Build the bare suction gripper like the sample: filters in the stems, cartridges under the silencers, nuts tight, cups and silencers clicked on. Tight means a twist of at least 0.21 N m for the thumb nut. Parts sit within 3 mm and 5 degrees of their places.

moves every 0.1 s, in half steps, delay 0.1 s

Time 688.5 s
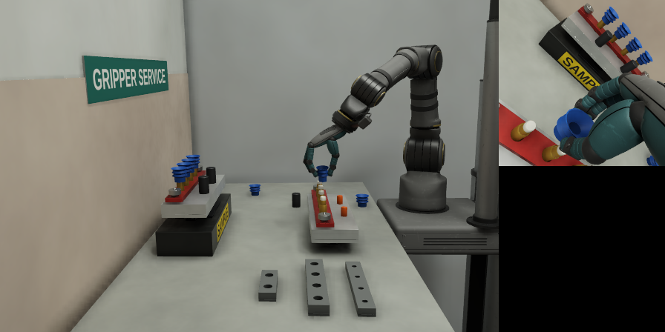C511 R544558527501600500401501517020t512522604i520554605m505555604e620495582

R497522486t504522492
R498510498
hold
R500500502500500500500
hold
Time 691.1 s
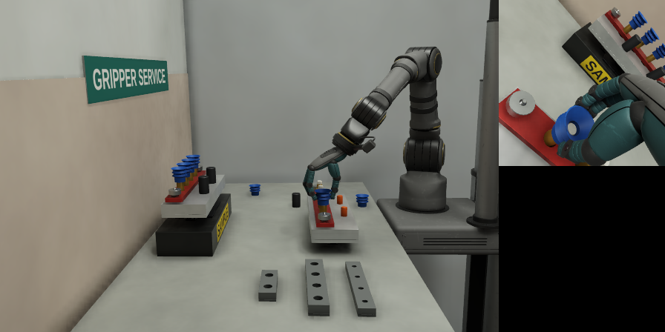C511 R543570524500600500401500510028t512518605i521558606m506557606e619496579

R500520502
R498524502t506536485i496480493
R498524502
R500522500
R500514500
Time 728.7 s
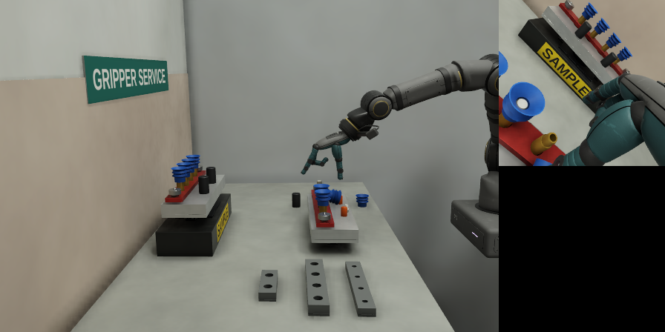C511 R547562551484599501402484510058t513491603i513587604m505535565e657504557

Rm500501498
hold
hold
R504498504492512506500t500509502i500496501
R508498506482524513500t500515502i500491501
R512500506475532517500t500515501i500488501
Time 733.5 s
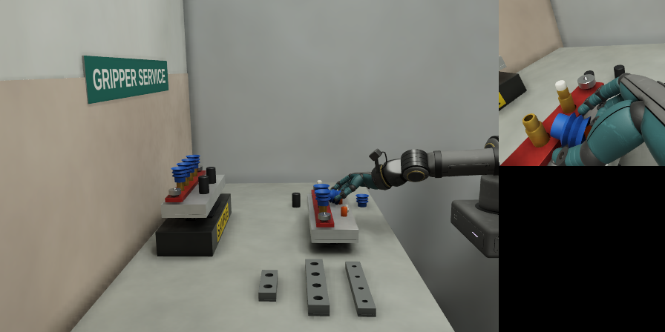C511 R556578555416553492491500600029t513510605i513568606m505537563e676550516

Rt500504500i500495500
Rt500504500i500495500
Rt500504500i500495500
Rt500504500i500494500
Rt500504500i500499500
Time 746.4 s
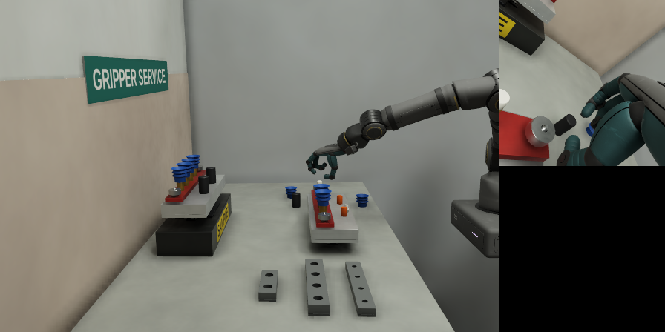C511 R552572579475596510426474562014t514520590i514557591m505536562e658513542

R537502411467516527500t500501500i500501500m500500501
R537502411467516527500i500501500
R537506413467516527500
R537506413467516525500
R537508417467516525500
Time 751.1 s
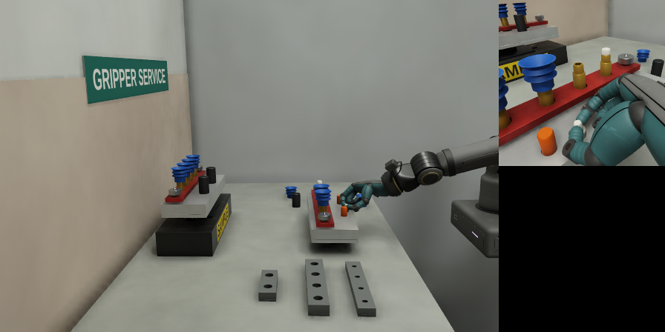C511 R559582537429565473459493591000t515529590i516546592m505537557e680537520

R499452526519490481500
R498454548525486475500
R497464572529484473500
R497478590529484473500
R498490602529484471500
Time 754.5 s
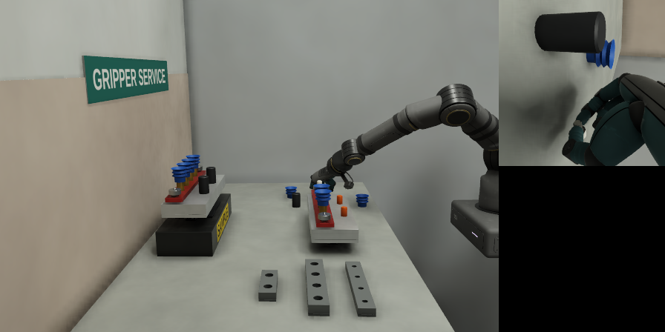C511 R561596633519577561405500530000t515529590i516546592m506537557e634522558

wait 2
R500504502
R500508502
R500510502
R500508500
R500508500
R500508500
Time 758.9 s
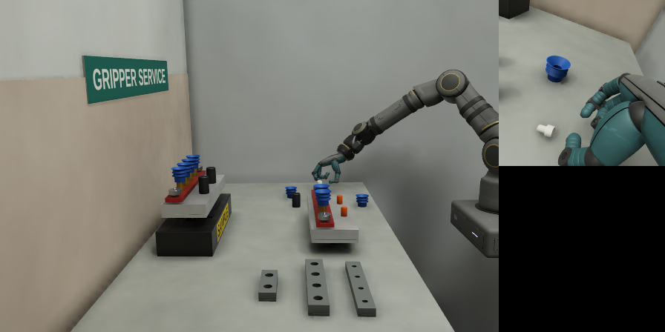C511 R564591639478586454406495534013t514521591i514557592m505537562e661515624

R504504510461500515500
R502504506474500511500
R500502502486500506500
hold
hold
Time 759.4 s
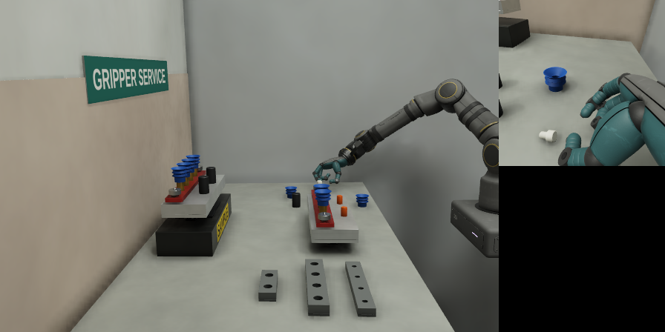C511 R564591640472574439407494535013t514521591i514557592m505537562e663522631

hold
R494508488498494500500
R491516478496490502500
R487524472494486502500
R489524472492486504500
R491528476
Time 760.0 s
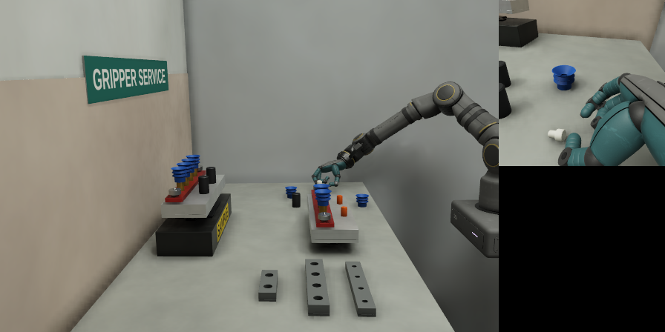C511 R563594636476572435405494529013t514521591i514557592m505537562e660526633

R493528480
R494524486
R496516490
R498508496
hold
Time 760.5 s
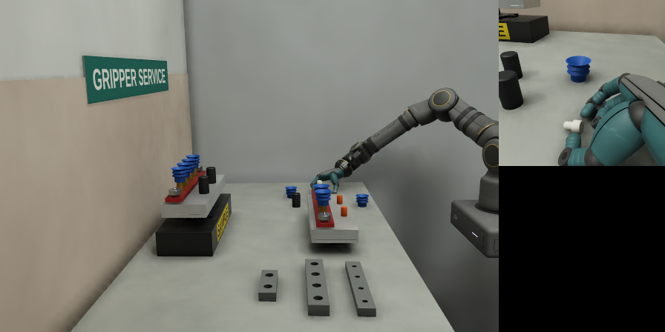C511 R561599632477570433404494527013t514521591i514557592m505537562e659529634

hold
Rt500503500i500497500
Rt500505500i500495500
hold
Ri501495500
Rt500502500i501495500
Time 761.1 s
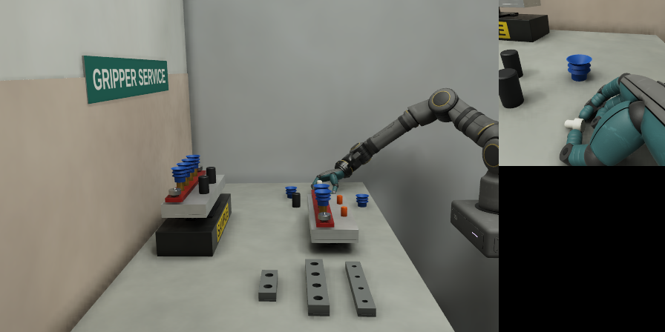C511 R561600632477571433404494527006t515526591i515552592m505537562e659529634

Ri501495500
Ri500497500
Rt500500499i500499499
Rt500502498i500497498m500500497
hold
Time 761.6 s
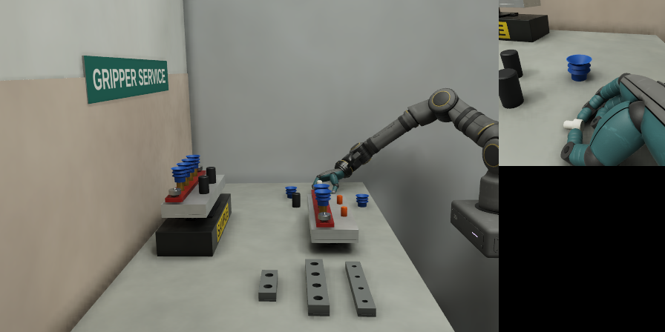C511 R561600632477571433404494527004t514526590i515549592m505537561e659529634

Rt501504499i501496499
Rt500502500i500498500m500500497
hold
Ri500498499
hold
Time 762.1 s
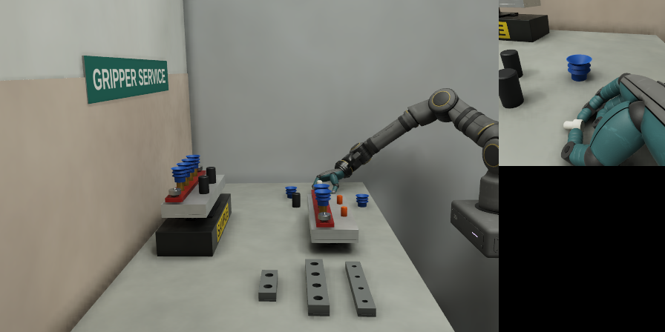C511 R561600632477571433404494527004t514526590i515548592m505537557e659529634

R500496500
R500494500
R500490500
R500488500
R498484500
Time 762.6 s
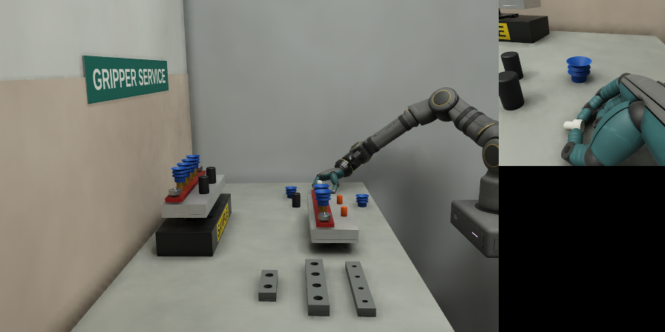C511 R561598632477571433404494527004t514526591i515548592m505537557e660528634

R498482498502500498500
R498474490514500496500
R497466480528498493500
R493456460538498491500
R488450442540498489500
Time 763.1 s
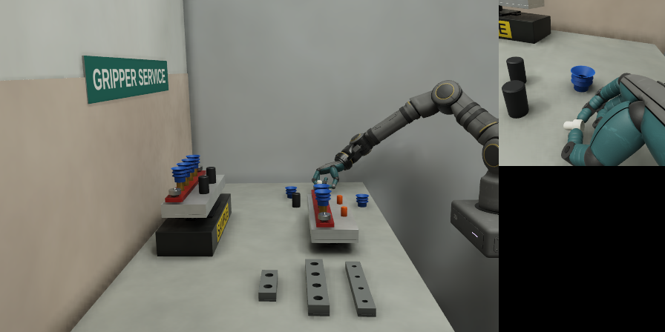C511 R561592630480580444403494525004t514526591i515548592m505537557e659519627

R483444419540498489500
R479440403540498489500
R480440391540498489500
R480442387540498489500
R478444383540498489500
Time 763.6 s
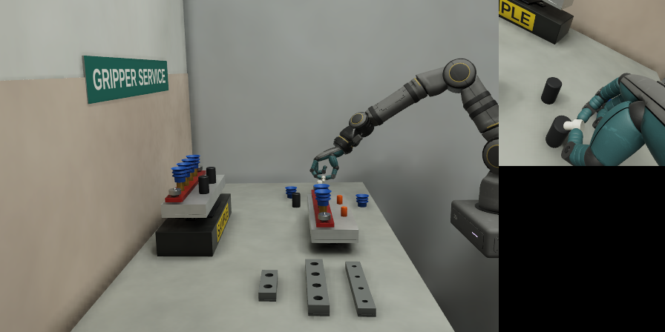C511 R557580609488595472403494522004t514526591i515548592m505537557e657503602

R476446381540498491500
R476450379540498491500
R476452377540498491500t501503499i501497498
R476458377540498489500t501504499i501496498
R476460377540498491500t501503499i501497499
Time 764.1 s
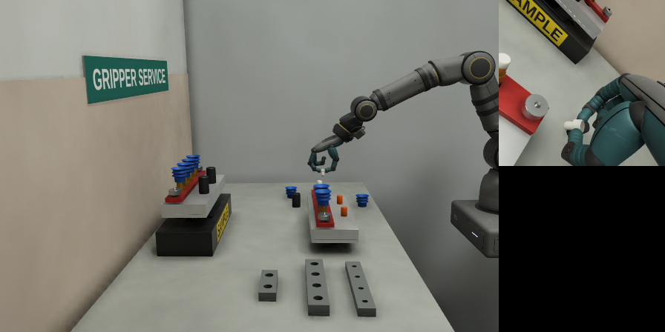C511 R552569582496600503402495518003t515526591i516548592m505537557e655500580

R476468377540498491500i500497499
R476476379542498491500
R480490391542498491500
R483502405540498491500
R488516434540498491500
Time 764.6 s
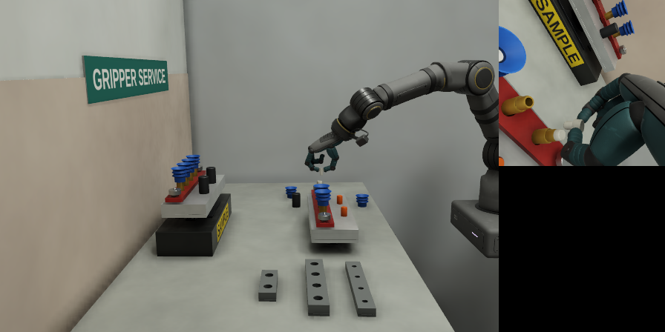C511 R547564557503593535401497515003t515526591i515548592m505537557e645508565

R491526458538498491500
R497522480526500493500
hold
hold
hold
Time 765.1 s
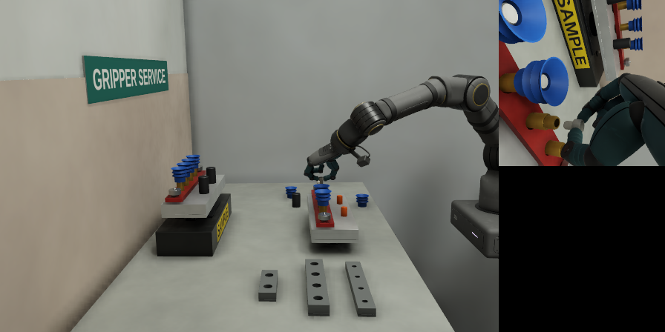C511 R546567552507585552401499515003t515526591i515548592m505537557e640515558

hold
hold
hold
R500498504
R498500504
R498500504
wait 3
R500502504
R498508504
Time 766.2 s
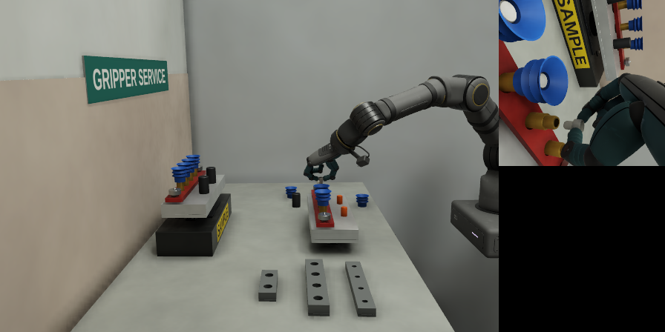C511 R546567552507585551401499515003t515526591i515548592m505537557e640515558

R498512504
R498512502
R500512502
R500512502
R500512502
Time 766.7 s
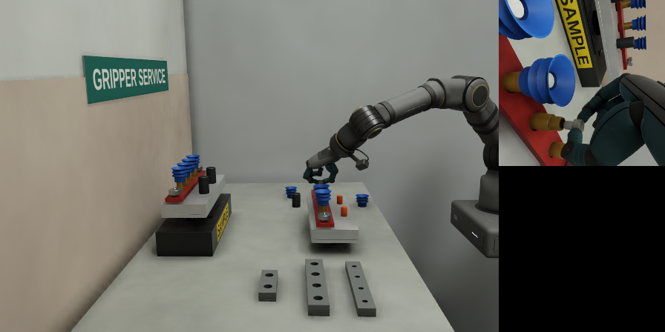C511 R546570552507585552401499515003t515526591i515548592m505537557e640515558

R500512502
R500512502
R500512502
R500508502
hold
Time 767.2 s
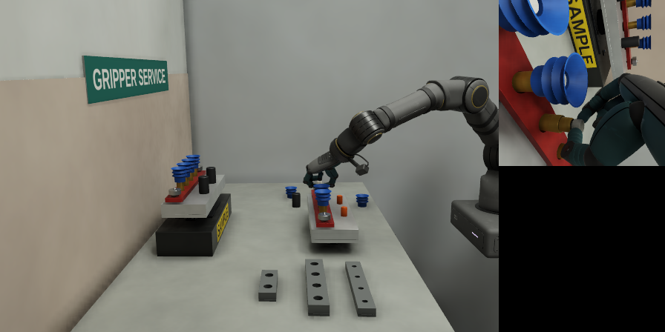C511 R546573552507585552401499515003t515526591i515548592m505537557e639516558

hold
R500498502t500502500
Rt500501500i500499500
R500496502t500499500i500501500
Rt500499500
Rt500498500i500502500
Rt500497500i500503500
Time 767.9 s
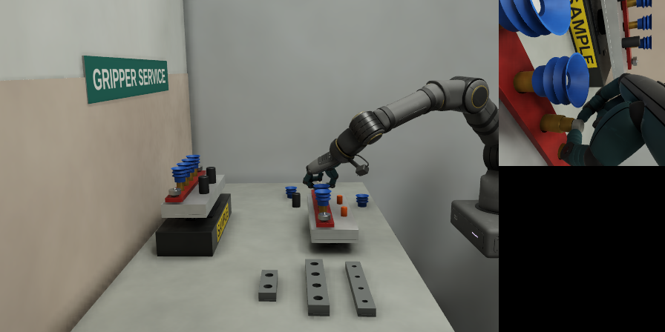C511 R546573552507585551401499515006t515525591i515550592m505537557e640516558

R500496502t500496500i500504500
R500492502t500498500i499505500m500500502
R500482502t500501500m500500504
R500474502m500500504
R500472502m500500503
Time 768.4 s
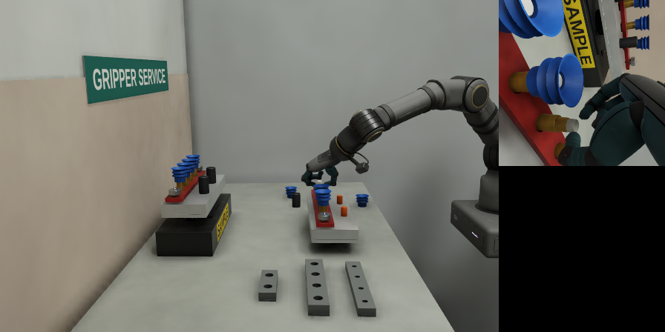C511 R546570552507585552401499515010t515523591i514555592m505537560e640515558

R500474502m500500502
hold
R500492502
hold
hold
hold
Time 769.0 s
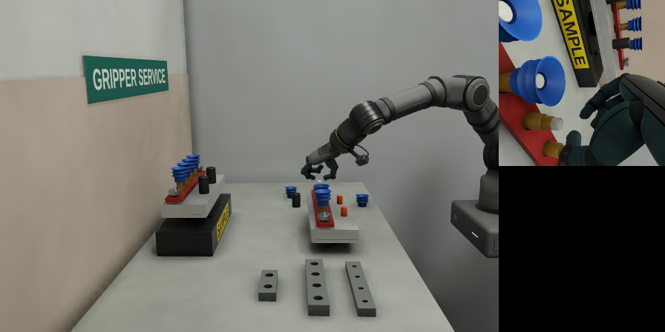C511 R546567552507585551401499515010t515524591i514556592m505537562e640515558

Rt500500501i500501501m500500501
Rt500495506i500507508m499501510
Rt500482513i502520513m498512529
Rt500474512i502529510m499531539
Rt500473507i504525504m501549532
Rt498481500i505513499m501538515
Ri504504499m501524502
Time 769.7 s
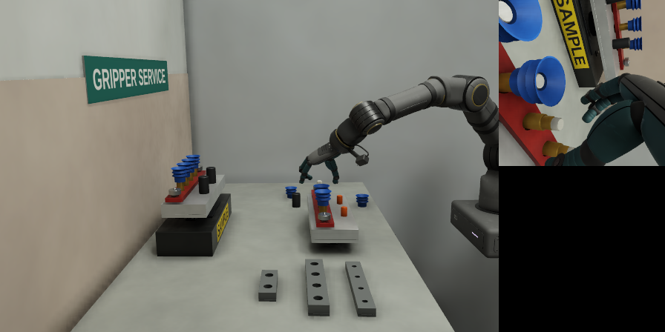C511 R546567552507585551401499515077t514494604i518588605m505579606e640515558

Rm501511499
Ri501503499
hold
hold
hold
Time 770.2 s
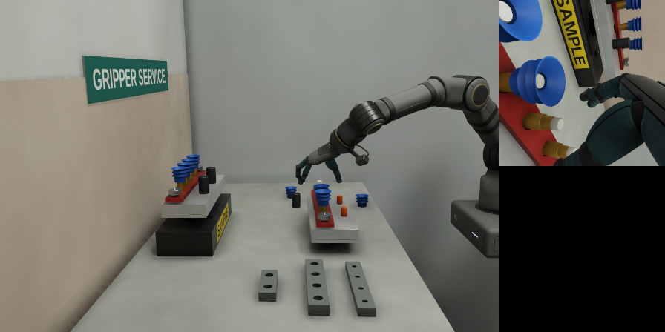C511 R546567552507585551401499515081t513490603i520588605m506589605e640515558

hold
R504486508494508504500t500510501i500495500m500495500
R511474516486518508500i500490500m500489500
R527470537482526509500t500509501i500489500m500487500
R542480556480528509500t500507500m500494500
R557496576480528509500t500506500i500499499m500495500
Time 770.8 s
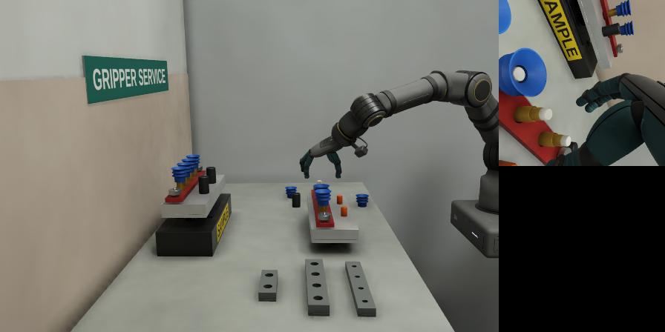C511 R550563557508590542404496528064t513500604i520576605m506578605e644510561

R567510588480528509500t500503500i501500500m500499500
R575524597482528509500t500507500i500496500m500495500
R577532599482530509500t500501500i500498500m500498500
R577540597482530509500
R575544595482528509500
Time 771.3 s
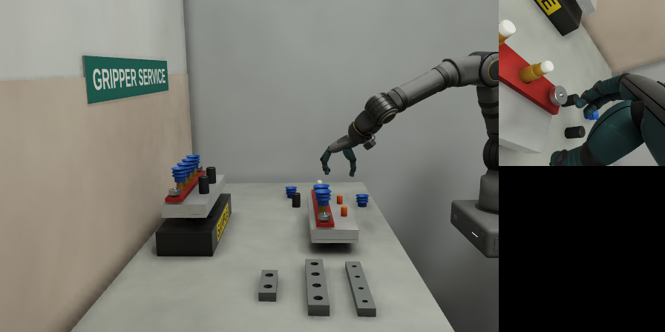C511 R566569578508596525414494550056t513506604i520574605m506574605e659499572

R573548593480528509500
R569550590480528509500
R561550580480528507500
R552546566482528507500
R536540547482528509500
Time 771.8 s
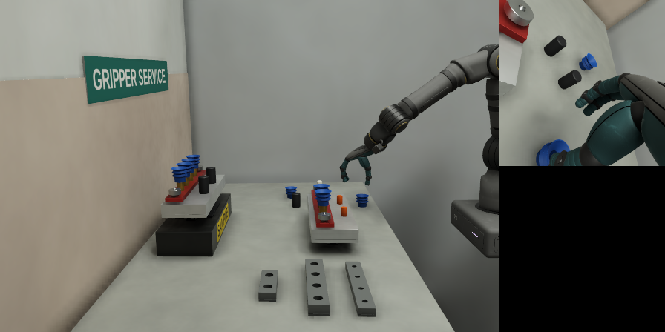C511 R581580596504600508427497568057t513505604i520574605m506574605e669495579

R525534533482526509500
R511522518488518506500
hold
hold
hold
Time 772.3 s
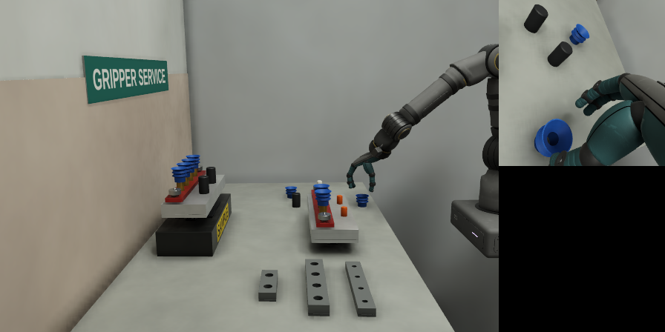C511 R585585600500600500436500577057t513505604i520574605m506574605e669495580

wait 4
R500500500
hold
hold
R500514498t500506500i500495500m500495500
R502530496
R502542496t500506500i500495500m500495500
R500542498t500505500i500495500m500495500
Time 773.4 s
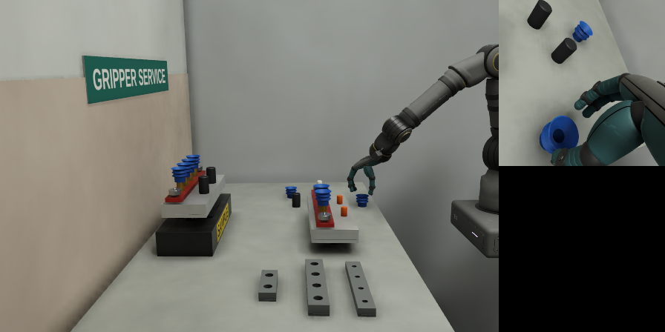C511 R585589599500600500436500577047t513510604i520569605m506570605e667496579

R500534502t500504500i500495500m500495500
R500522502t499504500i500495500m500495500
R500510502t499504500i500495500m500495500
R500504500t500504500i500495500m500495500
Rt500504500i500495500m500495500
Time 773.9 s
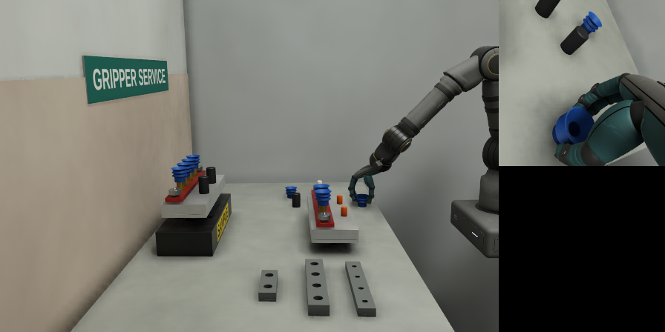C511 R585594599500600500436500577034t513515604i520562605m505562605e664497577

Ri500495500m500495500
Rt500501500i500499500m500499500
Rt501509499i499496499m500497499
Rt502519496i499492498m500493497
R500498502t502525493i499489497m499490496
R498486500500496500500t502523493
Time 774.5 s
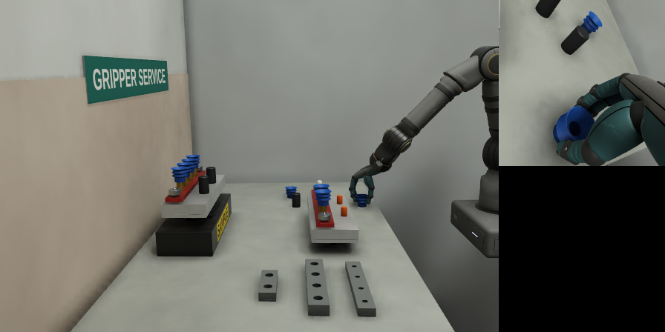C511 R585594599500600500436500577028t513519604i520559605m505559605e664497577

R494472496500490500500t502523493i498487497m499488496
R485458483500482500500
R475450471500476500500t502521494i498487497
R460442453500472500500
R450438438500472500500
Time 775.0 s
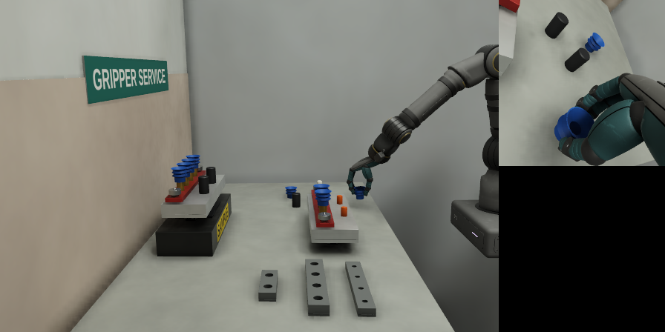C511 R581585594500600500426500567023t513521604i519557605m505557604e668496579

R440436428500472500500
R437438424498472500500
R435442420498470500500
R435444418498470500500
R433448418500470502500t501520493m500492497
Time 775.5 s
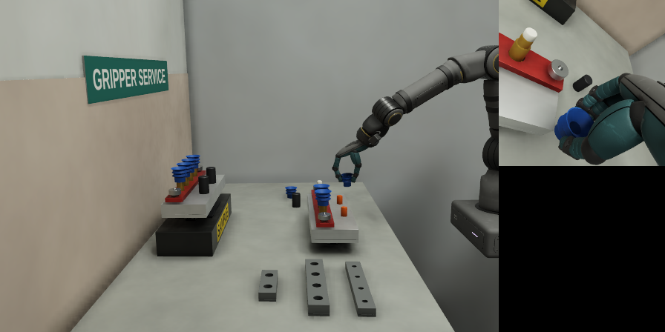C511 R567571576501600500412501548021t513522604i519557605m505556604e664497576

R431450418500470502500
R431456418500472500500
R435462420498472500500
R440472428498472500500
R448482438498470502500
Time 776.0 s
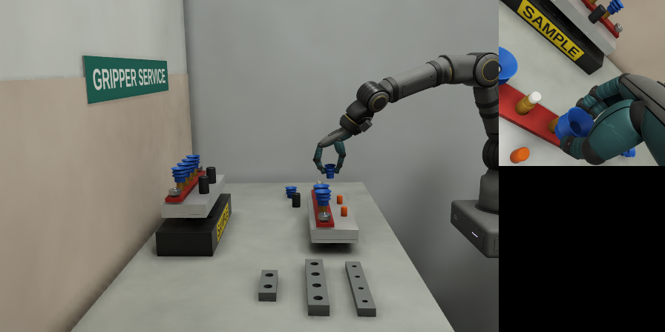C511 R551561557501600500404501527021t513523604i519557605m505556604e653502571

R462498455500470502500
R475510469500472502500
R488510486500482502500t500519493
hold
hold
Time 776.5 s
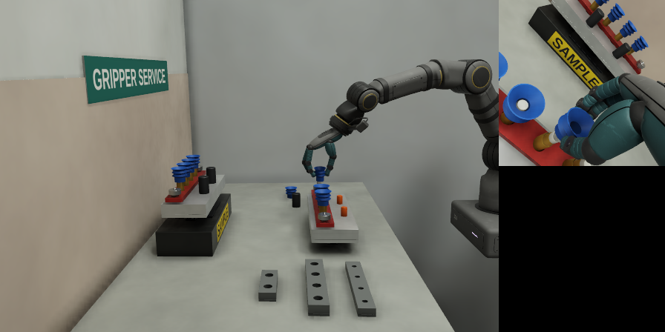C511 R546562550500600501400500510021t512523604i519556605m505556604e647505571

R500500504
hold
hold
hold
R500502500
R502506500t503518494m500491497
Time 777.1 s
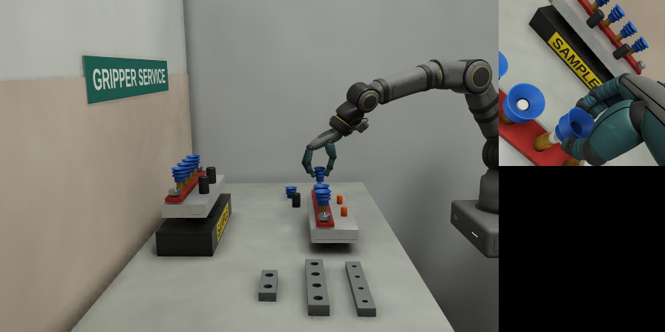C511 R546562550500600500400500510021t511523603i519556605m505556604e647505571

R502510500
R502510502
R500510502
R500510502
R500512502
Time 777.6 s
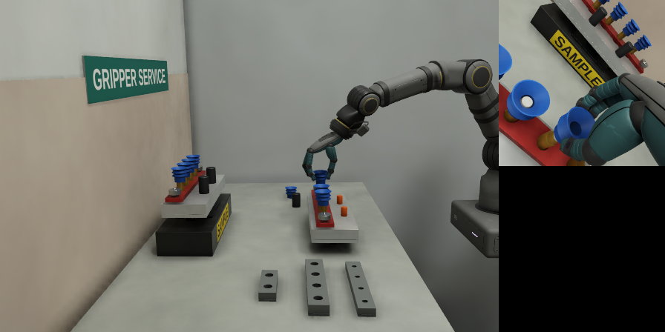C511 R546565550500600500400500510023t511521604i520557605m505557605e647505571

R500512502
R500510502
R500510502
R500510502t503523493
R500510502
